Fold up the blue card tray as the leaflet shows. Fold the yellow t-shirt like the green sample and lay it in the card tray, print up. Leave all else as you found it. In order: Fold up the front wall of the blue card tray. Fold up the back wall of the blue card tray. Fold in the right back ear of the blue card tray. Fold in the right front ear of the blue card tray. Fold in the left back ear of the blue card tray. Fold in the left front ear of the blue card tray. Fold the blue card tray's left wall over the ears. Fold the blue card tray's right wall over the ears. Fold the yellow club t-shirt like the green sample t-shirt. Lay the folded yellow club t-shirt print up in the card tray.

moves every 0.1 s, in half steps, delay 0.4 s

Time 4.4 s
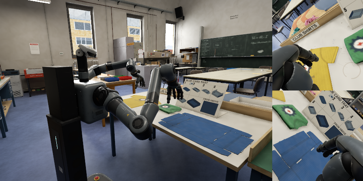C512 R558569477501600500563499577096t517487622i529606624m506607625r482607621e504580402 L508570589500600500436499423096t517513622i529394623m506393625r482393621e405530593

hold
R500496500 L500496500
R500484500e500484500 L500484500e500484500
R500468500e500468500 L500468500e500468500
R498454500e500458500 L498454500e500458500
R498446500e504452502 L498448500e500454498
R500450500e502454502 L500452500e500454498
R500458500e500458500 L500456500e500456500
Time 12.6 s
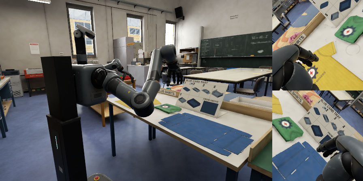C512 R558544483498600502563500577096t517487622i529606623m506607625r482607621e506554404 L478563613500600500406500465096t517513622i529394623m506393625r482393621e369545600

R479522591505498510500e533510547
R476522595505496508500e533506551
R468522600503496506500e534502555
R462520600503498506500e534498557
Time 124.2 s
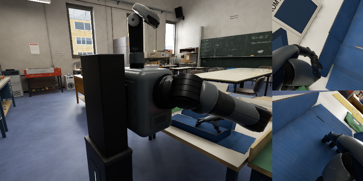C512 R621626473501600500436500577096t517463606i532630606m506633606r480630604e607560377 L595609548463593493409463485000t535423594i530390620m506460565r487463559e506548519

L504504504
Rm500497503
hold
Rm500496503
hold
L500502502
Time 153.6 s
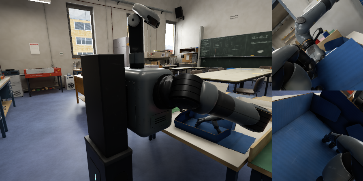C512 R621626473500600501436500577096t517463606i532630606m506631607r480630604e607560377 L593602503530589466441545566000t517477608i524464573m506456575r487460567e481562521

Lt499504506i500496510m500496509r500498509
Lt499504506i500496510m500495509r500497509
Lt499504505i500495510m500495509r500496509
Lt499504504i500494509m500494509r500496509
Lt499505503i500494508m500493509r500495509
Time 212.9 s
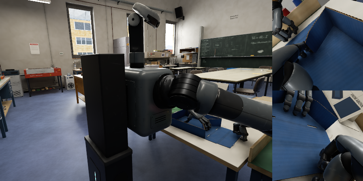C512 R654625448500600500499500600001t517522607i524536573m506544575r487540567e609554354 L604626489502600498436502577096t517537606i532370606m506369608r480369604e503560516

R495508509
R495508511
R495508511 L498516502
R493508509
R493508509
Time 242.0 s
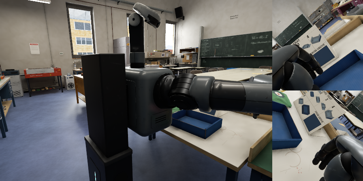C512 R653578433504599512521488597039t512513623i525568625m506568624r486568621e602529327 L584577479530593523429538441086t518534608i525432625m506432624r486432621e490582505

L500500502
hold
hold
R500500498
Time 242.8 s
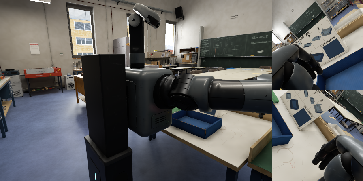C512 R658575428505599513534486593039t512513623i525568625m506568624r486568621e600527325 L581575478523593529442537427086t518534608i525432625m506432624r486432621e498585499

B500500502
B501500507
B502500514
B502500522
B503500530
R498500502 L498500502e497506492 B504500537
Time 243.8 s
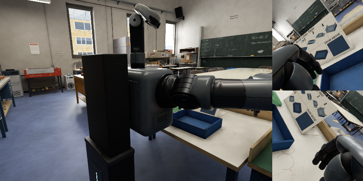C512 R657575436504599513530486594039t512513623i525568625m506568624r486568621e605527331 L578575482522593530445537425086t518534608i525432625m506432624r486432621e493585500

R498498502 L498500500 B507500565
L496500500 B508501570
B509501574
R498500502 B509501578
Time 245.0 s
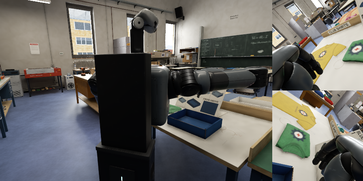C512 R612575532496599513471486595039t512513623i525568625m506568624r486568621e629527415 L521575525501593537498537407086t518534608i525432625m506432624r486432621e442586491

B509501581
B509501579
B509501575
B508501571
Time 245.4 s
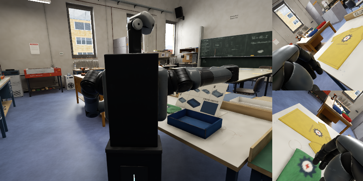C512 R577575561493599512448486584039t512513623i525568625m506568624r486568621e623527452 L491576531491593536522537410086t518534608i525432625m506432624r486432621e423586478

L502498500 B508501566
B507501561
B507501556
R502500500 B506501550
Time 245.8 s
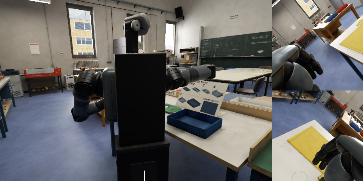C512 R539575580490599509430486570039t512513623i525568625m506568624r486568621e610527484 L462576530483593533543537418086t518534608i525432625m506432624r486432621e409586463

B505501544
B504501537
R504498498 B503501531
L502500500500502500500 B503501524
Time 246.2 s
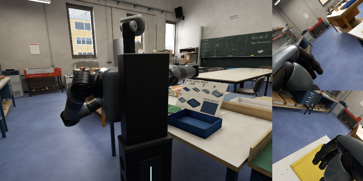C512 R506575587489599508418486555039t512513623i525568625m506568624r486568621e594527507 L441575525477593529557537427086t518534608i525432625m506432624r486432621e401586449

B502501517
R502500500 L502500500e494494503 B501501510
Le494494503 B501501503
L502498500 B506501500
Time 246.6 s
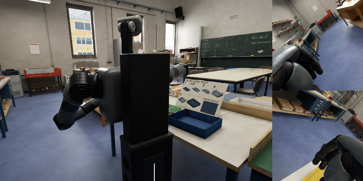C512 R486575589488599506412486545039t512513623i525568625m506568624r486568621e582527519 L428575519474593526565537434086t518534608i525432625m506432624r486432621e397586439

B515501499
B524500498
B532500495
B540500494
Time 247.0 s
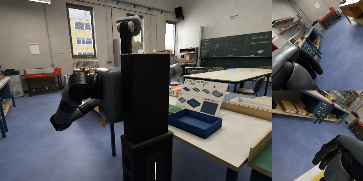C512 R480575589488599506410486542039t512513623i525568625m506568624r486568621e579527523 L424576517473593525567537436086t518534608i525432625m506432624r486432621e396585437

B547500495
R500500502 B553500495
B559499495
B563499496
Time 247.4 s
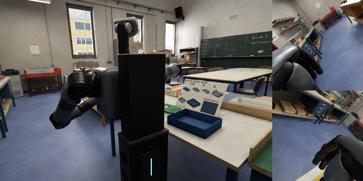C512 R474575597488599506410486542039t512513623i525568625m506568624r486568621e573527531 L419575525473593525568537436086t518534608i525432625m506432624r486432621e391585444

B567499497
B569499498
B571499498
B571499499
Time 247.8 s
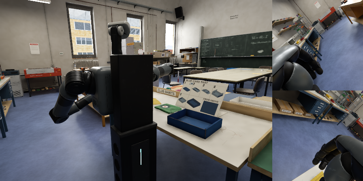C512 R465575613487599506410486542039t512513623i525568625m506568624r486568621e562527550 L409575541473593525567537436086t518534608i525432625m506432624r486432621e379585463

B570499500
B568499500
B565499501
B561500502
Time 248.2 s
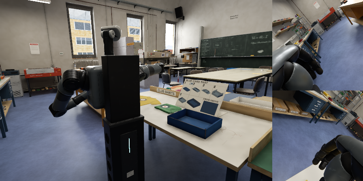C512 R449575641488599506410486542039t512513623i525568625m506568624r486568621e547527575 L392575570473593526567537436086t518534608i525432625m506432624r486432621e363585489

B555500502
B549500501
B543500500
B535500500
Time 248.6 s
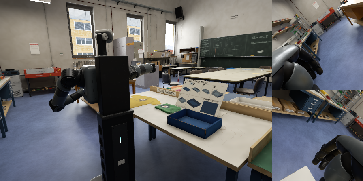C512 R434575667488599506411486543039t512513623i525568625m506568624r486568621e532527600 L377576595473593526567537435086t518534608i525432625m506432624r486432621e348585515

B526500500
B518500500
B509500500
B503500496
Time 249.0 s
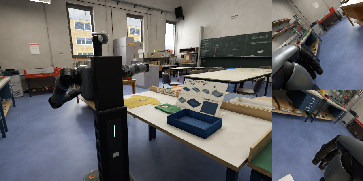C512 R422575686488599506410486542039t512513623i525568625m506568624r486568621e520527618 L366576614473593525567537436086t518534608i525432625m506432624r486432621e337585533

B502500487
B504499473
R502502502500502500500 B507499458
L502502504 B509499447
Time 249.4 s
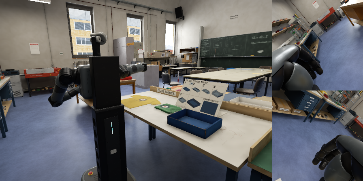C512 R418575693488599506411487543039t512513623i525568625m506568624r486568621e516527626 L361576621473593525567537436086t518534608i525432625m506432624r486432621e333585540

R504502502 B510499438
B511499431
L502498500 B513499426
R502498500 B513499424
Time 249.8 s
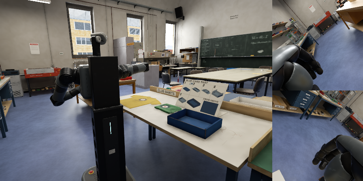C512 R429575694488599507414486549039t512513623i525568625m506568624r486568621e522527621 L368575627475593528562537431086t518534608i525432625m506432624r486432621e333585549

B513499425
B513499427
B512499433
B510499441
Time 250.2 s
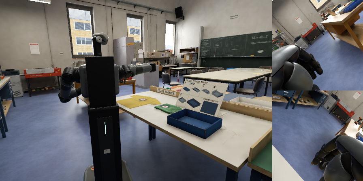C512 R462575696490599509426486566039t512513623i525568625m506568624r486568621e538526605 L388575642481593532547537420086t518534608i525432625m506432624r486432621e338585573

R498500498 B508499452
R496500500 B506499464
L496500498 B504499477
R496498500 B502499490
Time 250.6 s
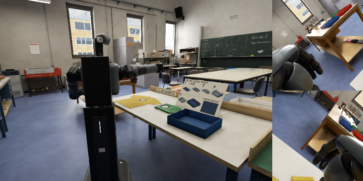C512 R496575691492599511442486580039t512513623i525568625m506568624r486568621e551526585 L413576654488593535529537412086t518534608i525432625m506432624r486432621e349585597

R496498500
hold
hold
R500500500
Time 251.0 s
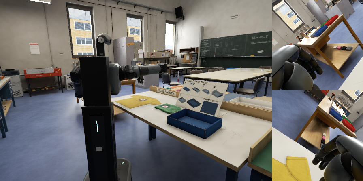C512 R514575685493599512452486586039t512513623i525568625m506568624r486568621e556527574 L427575658492593536518537409086t518534608i525432625m506432624r486432621e357585609

hold
hold
hold
Lt500500501i500499500
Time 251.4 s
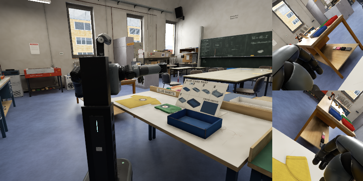C512 R514575685493599512452486587039t512513623i525568625m506568624r486568621e556527574 L427575658493593536518537409086t518534608i525432625m506432624r486432621e357585609

Lt500496504i501490502m500495502r500498500
Lt500489509i502479502m500483503r499489502
Lt499484511i503469499m500473502r498479503
Lt499484509i503473496m500470499r498473502
Lt499489505m500478497r498481499
Lm500487497r498482497
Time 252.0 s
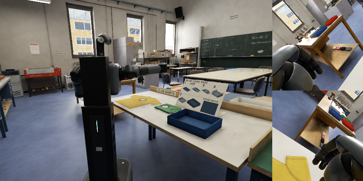C512 R514575685493599512452486587039t512513623i525568625m506568624r486568621e556527574 L427576658493593536518537409087t518533610i526429626m506431625r486432621e357585609

Lm500495499
hold
Rt500499500i500501500
Rt501495501i501510502m500505501r500502501
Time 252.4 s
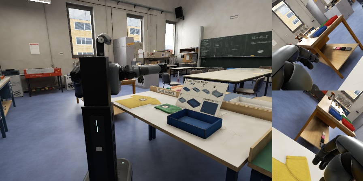C512 R514575685493599512452486587039t512513623i525568625m506568624r486568621e556527574 L427576658493593536518537409096t517517620i529398625m506401626r483407624e357585609

Rt503486501i502523502m500517502r499511503
Rt504479500i503528500m500527502r498521502
Rt504480498i502524497m500530499r497530500
Ri502516497m500523498r498523499
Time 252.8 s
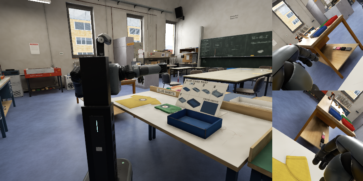C512 R514575685493599512452486587039t512513623i525569625m506568624r486568621e556527574 L427576658493593536518537409096t517513622i529394623m506393625r482394621e357585609

Rr498518498
hold
Rt500499500
Rr500501499
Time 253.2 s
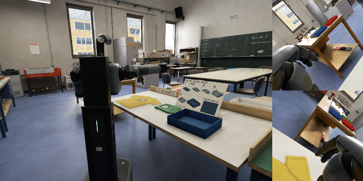C512 R514575685493599512452486587087t516493623i528597626m506595627r484589623e556527574 L427576658493593536518537409096t517513622i529394623m506393625r482393621e357585609

hold
R500502500 L500502500
Re500492500 Le493490493
Re500484502 Le489482489
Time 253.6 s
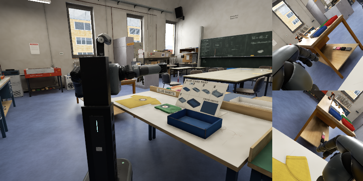C512 R514575685493599512452486587096t517487622i529606623m506607625r482607622e556527574 L427576658493593536518537409096t517513622i529394623m506393625r482393621e357585609

Re500478502 Le486476485
Re500480502 Le486476485
Re500480502 Le489474487
R500500500e500484502 L500500500e491480489
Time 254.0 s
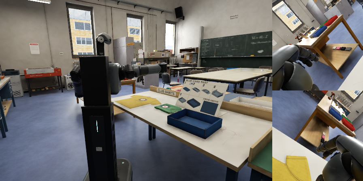C512 R514575685493599512452486587096t517487622i529606624m506607625r482607621e556526574 L427575658493593536518537409096t517513622i529394623m506393625r482393621e356584608

R500498500e500488500 L500498500e495486492
hold
hold
R500502502m500499500r500499500 L502502498i500501501
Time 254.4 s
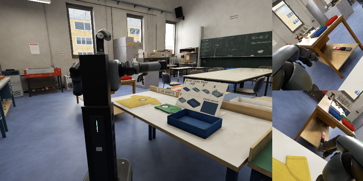C512 R514575685493599512452486587096t517487622i529606624m506607625r482607621e556522574 L427576658493593536518537409096t517513622i529394623m506393625r482393621e354579606

R507512509t500505502i499495501m500494500r501493500 L510512495498498498500t500494502i499511502m500506500r501506500
R514526517498500498500t500511502i499489501m500488500r501488500 L521526492496496498500t500489502i498516502m500512500r501511500
R516532522496500498500t500512502i499489501m500488500r501488500 L527532491494494499500t500489502m500511500r501511499
R517534524496498498500t500511501i499488500m500488500r501488500 L527532489494494499500t500488500i499510499m500512500r501510499
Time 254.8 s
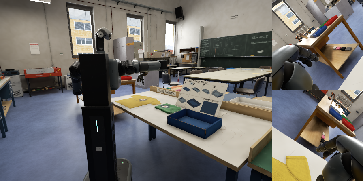C512 R514575685493599512452486587096t517487622i529606624m506607625r482607621e556520574 L427576658493593536518537409096t517513622i529394623m506393625r482393621e353577604

R516534522496498498500t500507500i499488500m500488500r501488500 L527532489494494499500t500490500i499509500m500512500r501511500
R516532522i499489500m500488500r501488500 L527532489494494499500t500491500i499510500m500512500r501512500
R516530522498500498500t500503498i499490500m500489500r501494500 L525532489494496499500t500489500i500505500m500511500r501512500
R516532522498500496500t500508499i500496500m500495500r500495500 L525532489494496497500t500491500i500504500m500505500r500505500
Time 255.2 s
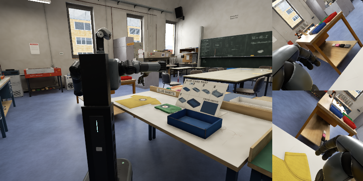C512 R517581688494599510452489587081t517497624i528594625m506595625r483594621e555524577 L431581656493594533521534408079t517502624i528410625m506405625r483405621e357579604

R516532522498498496500t500511500i500497500m500497500r500497500 L527532489494494497500t500502500m500501500r500504500e524506496
R518532522498498498500t500504500i500496499m500498499r500497500 L527532489494494499500t500493499i499508499m500504499
R518532522498500498500t501514499i499489499m500494499 L525532489494496499500t500500499i500501500m500502500
R516532522496500498500t500503500i500499500m500499500 L525532489494496499500t500496500i500499500
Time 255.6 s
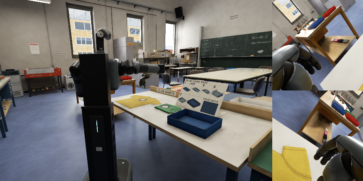C512 R521588693495600507451491587059t517505624i527580625m506581625r484582621e552529583 L437588654492596528525529408054t517489624i527420625m506419625r484419621e363582602

R514532523t500510499i500497500m500498500 L527532489494494499500
R514532523498500496500t499497500i501506500m500502500 L525532489494494497500t500499500
R512530517498500496500i500504500m500502500 L519530492491496495500
R509528509 L512528495487496495500
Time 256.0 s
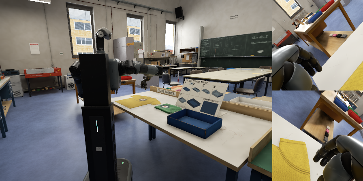C512 R525595698497600505450494586041t517517623i526573624m506576624r485579621e549534588 L443595651493597523529524408046t517486623i526424625m506422625r485421621e368583601

R507528505498500498500 L508528497487496495500
R507528505 L506528497487496495500
R505528506 L508528497487494493500
R505530506498500498500 L508528497487494493500
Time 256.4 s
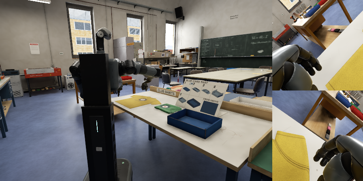C512 R528602702498600502450497586045t517516623i526578624m506578624r485579621e545538594 L448602649494598517533518408047t517485623i526422625m506421625r485422621e374585598

R507530505 L508528497487496495500e508502497
R505526506 L506526497487496495500
R502516504 L504516500
hold
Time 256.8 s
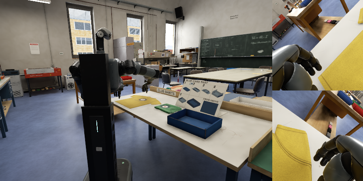C512 R529608703499600501450498586046t516515623i526578624m506578624r485579621e542541596 L449608648498600507538508408047t517485623i526422625m506421625r485422621e376587595

hold
hold
hold
hold
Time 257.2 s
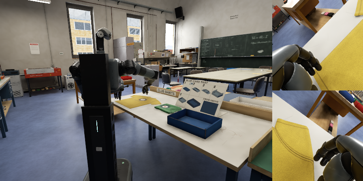C512 R530613704500600500450500586046t516515623i526578624m506578624r485579621e540544598 L451613648500600500540500408047t517485623i526422625m506421625r485422621e378587594

R500500502
hold
R498498500
R498498500
hold
